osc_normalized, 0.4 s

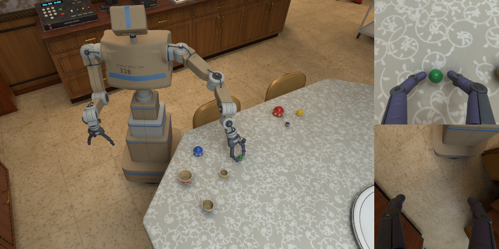R 432 -202 -4, 0 0 -100, 0 100 0, 126, tips 0 -74 146, 0 74 147. L 527 635 20, 33 38 -87, 75 -66 0, 43, tips 0 30 146, 0 -29 147. Base. Camera 1421 380 1191, -70 -4 -71, -4 100 -1

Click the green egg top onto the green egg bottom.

[0.000, 0.000, 0.000, 0.000, 0.000, 0.000, -1.00, 0.000, 0.000, 0.000, 0.000, 0.000, 0.000, 0.000, 0.000, 0.000, 0.000, 0.000, 0.000, 0.63, 0.000, -0.049, 0.000, 0.000, 0.046, 0.000, 0.000, 0.000, 0.000]
